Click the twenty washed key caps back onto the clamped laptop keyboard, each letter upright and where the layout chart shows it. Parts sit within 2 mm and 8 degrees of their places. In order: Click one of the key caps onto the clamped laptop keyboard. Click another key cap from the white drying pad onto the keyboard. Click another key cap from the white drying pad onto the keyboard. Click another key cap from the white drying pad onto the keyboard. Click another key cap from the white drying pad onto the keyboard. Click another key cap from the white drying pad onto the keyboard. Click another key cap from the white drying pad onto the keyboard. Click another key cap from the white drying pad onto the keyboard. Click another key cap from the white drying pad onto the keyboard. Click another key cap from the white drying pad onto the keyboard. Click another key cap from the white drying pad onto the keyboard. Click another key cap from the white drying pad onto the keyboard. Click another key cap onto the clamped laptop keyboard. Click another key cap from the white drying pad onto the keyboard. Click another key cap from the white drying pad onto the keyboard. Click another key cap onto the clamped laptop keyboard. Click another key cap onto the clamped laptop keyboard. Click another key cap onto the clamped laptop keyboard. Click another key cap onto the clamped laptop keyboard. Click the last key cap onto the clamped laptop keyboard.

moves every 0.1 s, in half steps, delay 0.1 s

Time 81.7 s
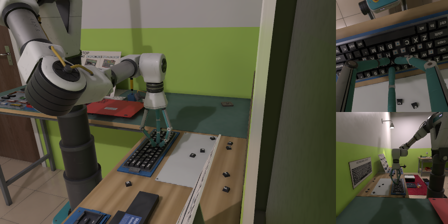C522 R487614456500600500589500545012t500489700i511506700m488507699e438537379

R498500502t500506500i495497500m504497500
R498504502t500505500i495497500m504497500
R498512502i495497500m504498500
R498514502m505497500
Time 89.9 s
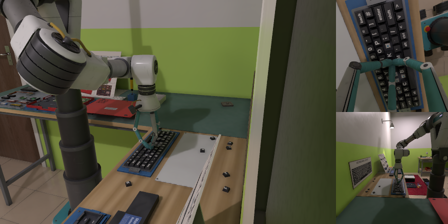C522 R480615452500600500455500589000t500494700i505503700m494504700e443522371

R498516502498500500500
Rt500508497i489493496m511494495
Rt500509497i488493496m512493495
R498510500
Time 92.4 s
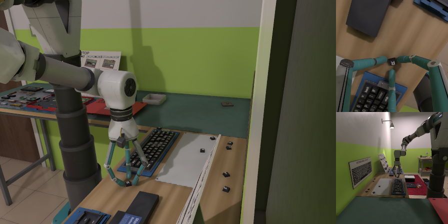C522 R466618405500600500409500541026t500481699i517510700m483510699e410502348

Rt500504500i497498500m503498500
Rt500504500
Rt500504501i497498501m503498501
Rt500503499i496498499m504498499
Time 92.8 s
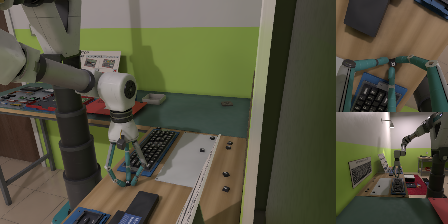C522 R466619406500600500409500541017t500485699i514508699m487507699e411503348

Rt500503499i495497499m504498499
Rt500503499m504498499
R500492502
R501478506500504500500
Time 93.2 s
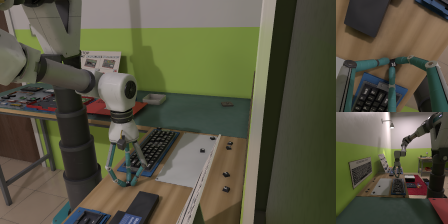C522 R466619406500600500409500541014t500487699i512507699m489507699e411503348

R506466519500520500500
R515458543500546500500
R524460570500574500500
R533462593500598500500
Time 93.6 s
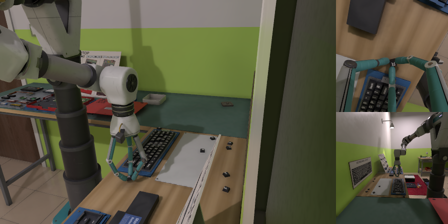C522 R468614409500600500415500553014t500487699i512507700m489506699e411502348

R539468608500614500500e573542536
R540476616500622500500
R542484618500626500500
R542492616500628500500
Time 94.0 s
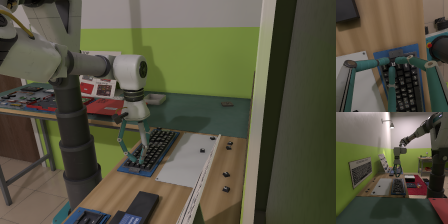C522 R474610425500600500460500592014t500487699i512507700m489506699e422509353

R542494616500628500500
R540498616500628500500
R542498616500628500500e560572584
R542500618500628500500e555572588
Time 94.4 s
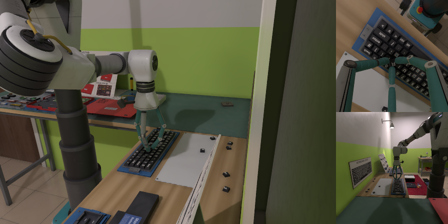C522 R481609443500600500529500596014t500487699i512507700m489506699e434520364

R539506612500622498500e547570589
R534516603500610498500i496496498
R526522580500586498500
R516526552500558498500
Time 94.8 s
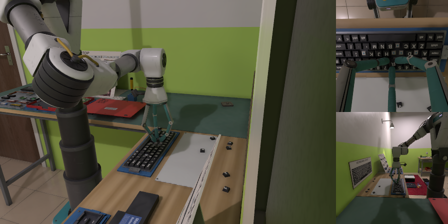C522 R487611460500600500581500559014t500487699i512507699m489506699e443532379

R509524527
R501516512502514500500
R500506504i496498499m503497499
hold
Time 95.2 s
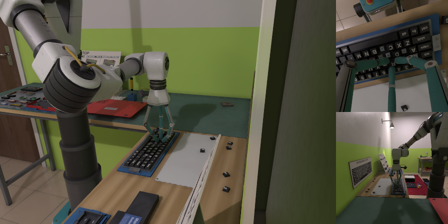C522 R489615465500600500590500543014t500487699i512506699m489506699e444538386

hold
hold
Rt500502499i497497499m502499499
R500498502t500501500i499499500m501500500
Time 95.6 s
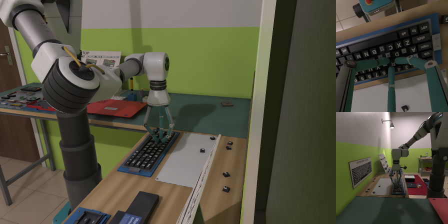C522 R489615465500600501591500542014t500487699i512507699m489505699e444538385

R500498502498500500500t500499500i501500500m499500500
Rt500499500i501501500m499501500
Rt500498500i502501500m498501500
Rt500497500i502501500m498501500
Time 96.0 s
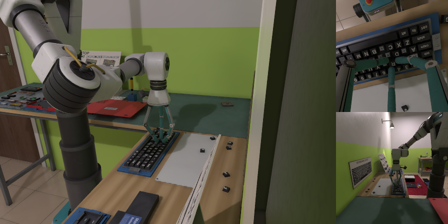C522 R489615465500600500591500542017t500485699i513508700m488506700e444538386

Rt500497500i503502500m496502500
Rt500498500m497502500
Rt500502500i497498500m503499500
R500496504t500505500i495497500m505498500
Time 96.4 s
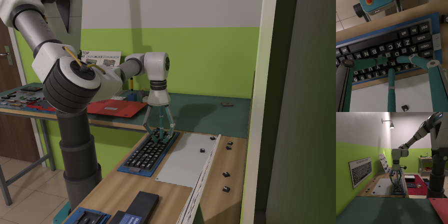C522 R489615465500600500591500542024t500482699i516509700m484508700e444538386

R500494504t500505500i495497500m505498500
R502492504t500505500i495497500m505498500
R500492504t500505500i495497500m505497500
Rt500505500i495497500m505497500
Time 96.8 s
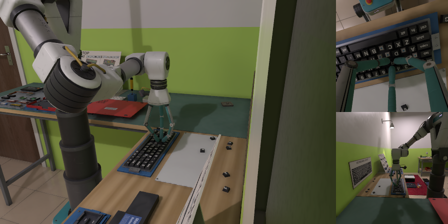C522 R489614465500600500591500542009t500489699i509505700m491505700e445538386

R498498502t500505500i495497500m505497500
R498506502t500505500i495497500m504497500
R498512502t500501500i498499499m502499499
R498516502t500505498i492496497m508496497
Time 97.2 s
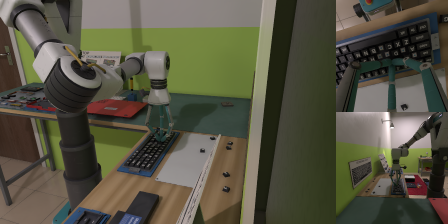C522 R489614465500600500591500542000t500494700i505503701m495503700e445538386

R498518502t500506498i492496497m508496497
Rt500514494i482490492m518490492
R498516500500500500500t500523490i471484485m529484485
Rt500528487i464481480m535481480
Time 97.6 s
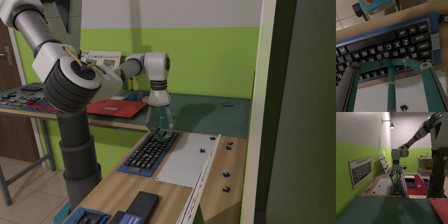C522 R490615465500600500591500542000t500495699i505501699m496502699e445538386

Ri465481480
hold
hold
R498492500t500524489i469483483m531483483
R506474497t500509495i485492492m514492492
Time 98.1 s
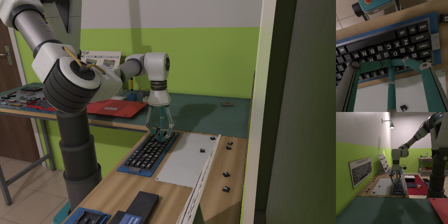C522 R490615465500600500591499542000t500495699i504501699m496501699e444538386

R531466488500494500500t500490500i507504499m493504499
R560466477500490500500t500482501i516510500m484509500
R591478465500484500500t500484502m485510502
R612488459500480500500e543456503
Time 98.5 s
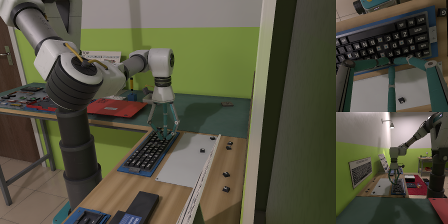C522 R495611463500600500589500545022t500481699i515508698m486508698e446536386

R625492453498478500500
R627496453500478500500
R620506456500480498500
R604516461500482498500
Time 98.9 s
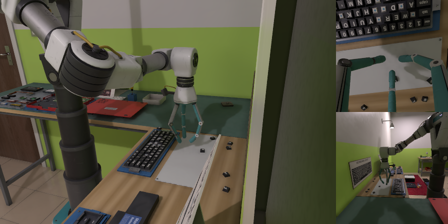C522 R515611455499600500583501555033t500477700i520512699m480512700e454529387

R575522473500486498500
R548524482
R523518493
R508510497
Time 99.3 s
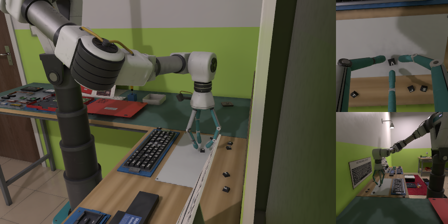C522 R527614451499600500579500561033t500477700i520512699m480512700e458527391

hold
hold
hold
R500512502500498500500t500506500i496498501m505497500
R500524502500496500500t500510500i491495501
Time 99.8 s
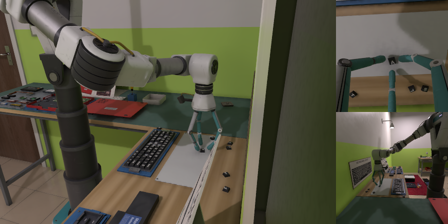C522 R528615450500600500579500561033t500477700i520512699m480512700e459527392

R500524502t500505500i492495500m505497500
Rt500504500m505497500
R498504502500498498500t500504499i496498498m504497498
Ri496498499m504498499
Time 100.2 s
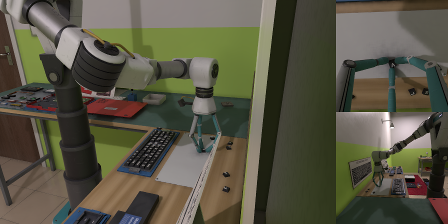C522 R528618450500600500578500562017t500485700i512507699m486508700e458528393

R496502502t500504499m504498499
Rm504497499
hold
hold
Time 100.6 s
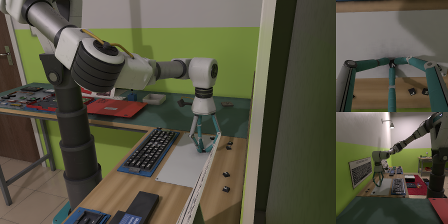C522 R528618450501600500578499563014t500487699i510506699m487508699e458529392

R495486505
R487472506500502500500
R463460514500506500500e491490475
R434458520500512500500e480496466
R403462530500518500500e467506462
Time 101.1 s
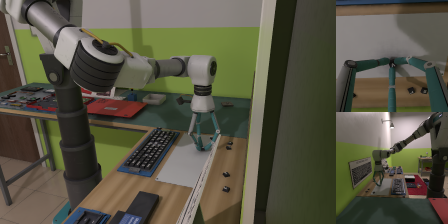C522 R526615451501600500578499562013t500487699i510506699m487508699e458528391

R381468536500522502500e457516463
R370478542500524502500e452526469
R364488542500526502500e449532476
R362496544500526502500e450536482
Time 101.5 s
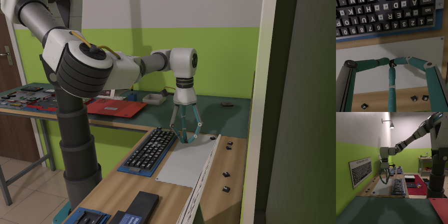C522 R510610456501600500584499554013t500487699i510506699m488508699e452530385

R364500542500526500500
R376508541500522500500
R391516535500520500500
R424524525500514502500
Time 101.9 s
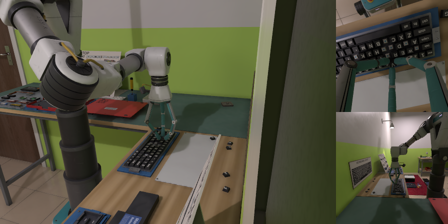C522 R489610462501600500591499541013t500487699i510506699m488508699e443536383

R454528516
R479520509
hold
hold
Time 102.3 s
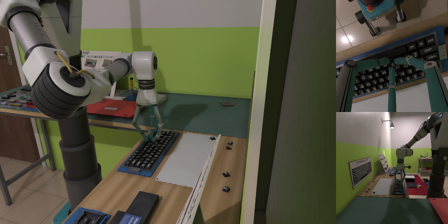C522 R479614465500600500593500536013t500487699i510506699m488508699e439540383

hold
hold
Rt500501499i498499499m502498499
Rt500499500i500500501m500500501
Ri501501500m499501500
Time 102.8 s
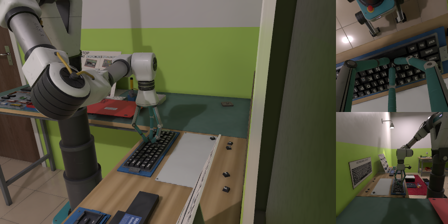C522 R479615465500600500593500536014t500487699i510506699m487508699e439541383

Rt500499500i502501500m499501500
R500498502t500498500m498501499
Rt500497500i503502500m497501500
Rt500496500i504502500
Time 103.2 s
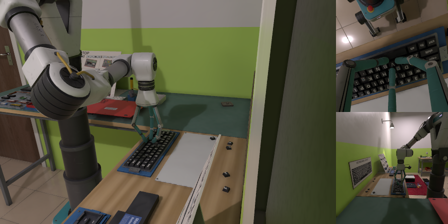C522 R479615465500600500593500536018t500485699i512507700m485509699e439541383

hold
R500496502t500504500i496497500m504497500
R502494500t500504500i496497500
R504492500t500504500i496497500m504497500
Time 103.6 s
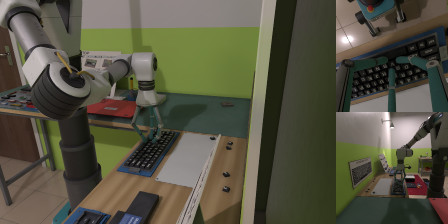C522 R479615465500600500593500536018t500485699i513507700m486508700e439541383

Rt500504500i495498500m504498500
Rt500504500i495498500m504498500
Rt500504500i495498500m505498500
R498502502t500504500i496497500m504498500
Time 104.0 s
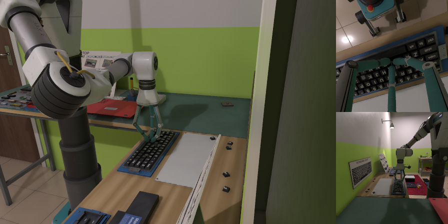C522 R479614465500600500593500536007t500490699i507504700m491505699e439540383

R498508502t500504500i496497500m504498500
R498514502t500504500i497498500m504497500
R498516502t500505500m504498500
R498518502498502500500t500506498i491496497m508496497
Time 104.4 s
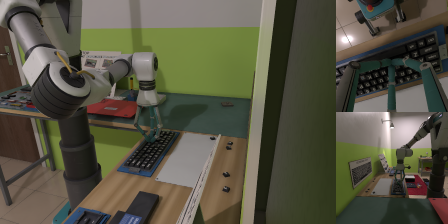C522 R480615465500600500593500536000t500493700i505502700m494503700e439540383

Rt500517493i478488490m521488490
Rt500526487i467481481m533482481
Rt500527487i465481480m534481480
hold
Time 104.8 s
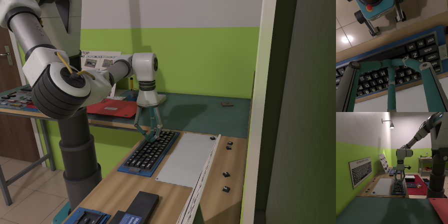C522 R480615465501600500594500535000t500495698i504501699m496501699e439541384

Rm533482481
R498510498t500525488m532482482
R500494498t500516492i477488488m522488488
R506474499500496500500t500497498i499500497m501500497
R532464502500488500500t500483501i514509500m486509500
R562458511500476500500t500483502i516510501m484510501e549464508
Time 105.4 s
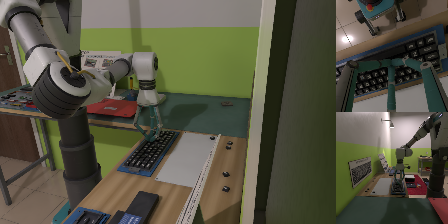C522 R480614465500600500593500536000t500492697i505502698m495502697e439541384

R595472517500464500500
R617484520498456500500m495503501
R630492523500452500500
R636494522500450500500
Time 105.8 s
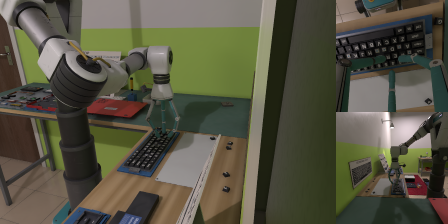C522 R492610467500600500587500550033t500477699i520511699m480511699e448535387

R638496522500450500500
R638498522500448500500
R638500522500448498500
R636504522500450498500
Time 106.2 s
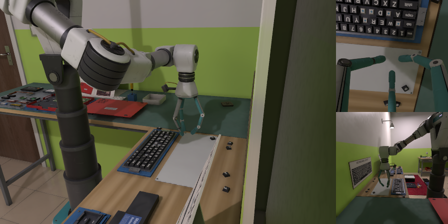C522 R517610470499600500567501574033t500477699i520511699m480512699e461529397

R623512520500454498500
R607518518500460498500e547472577
R578524513500470498500e531482561
R549524508500480498500e517492544
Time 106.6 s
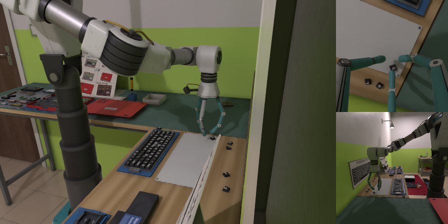C522 R536612473499600499547501588033t500477699i520511699m480512699e470524410

R525518505e505498524
hold
hold
R498500502500500498500
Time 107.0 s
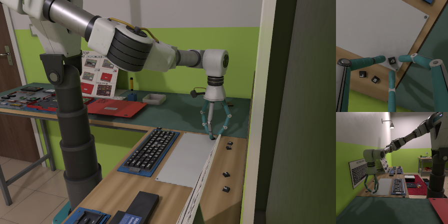C522 R541615474499600500541501591033t500477699i520511699m480512699e473523416

hold
hold
R500512502t500505500i496498500m504497500
R500524502t500510500i491495500m509495500
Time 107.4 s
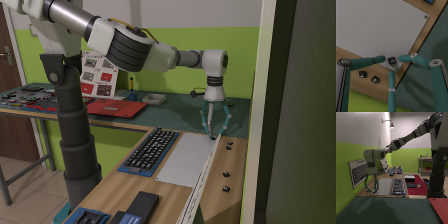C522 R541615474500600500541500591033t500477699i520511699m480512699e473523415

R500524502t500503499i496498499m504498499
Rt500503499i496497499m504498499
Rt500503501i498499501m503499501
Rt500502500i497499500m502499500
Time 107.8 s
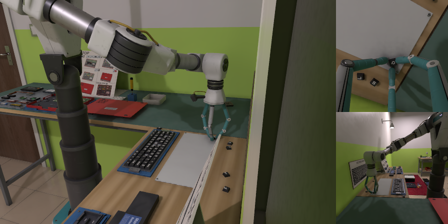C522 R542618474500600500541500591019t500484698i514508698m486508698e472524417

hold
Rt500503499i495497499m504498499
hold
hold
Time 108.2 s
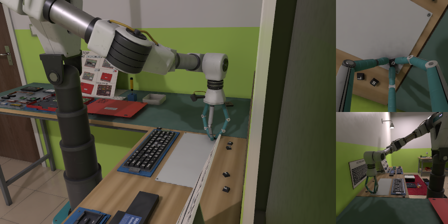C522 R542618474500600500541500591014t500486699i512507699m489507699e472524417

R496486500500502500500m502498499
R490472501500510500500i497497499
R474462505500532500500
R455460507500558500500
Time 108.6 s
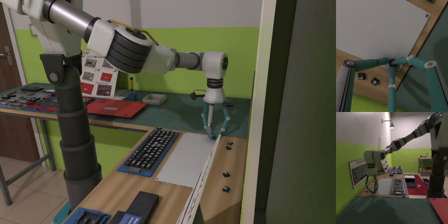C522 R541616474500600500543500590014t500486699i512507699m489506699e472524416

R435464510500586500500
R421470511500606500500e465534458
R413478510500618500500e457544461
R409488511500624500500e450552470
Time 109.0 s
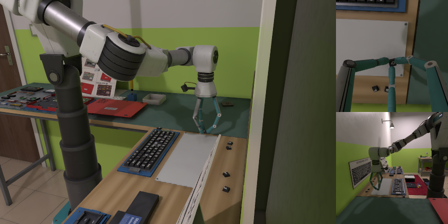C522 R531611475500600500579500562014t500486699i512507699m489506699e468527410

R409494511500626500500e445560478
R409498511500626500500e440564485
R409498513500626500500e437568491
R409498513500626500500e431570498
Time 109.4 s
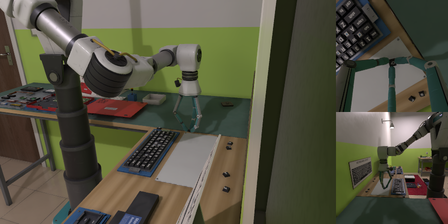C522 R517610476501600500600499498014t500486699i512507699m489506699e460536405

R409498513500628500500e428572504
R411500513500626502500
R417508510500616502500
R427516509500600500500
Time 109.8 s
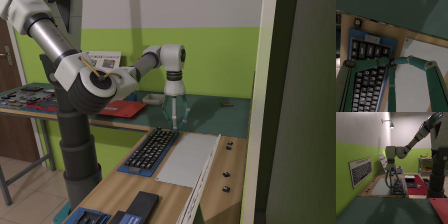C522 R502610478500600500576500435014t500486699i512507699m489506699e449547405

R449524508500570500500
R468526506498542500500
R486520504498520500500
hold
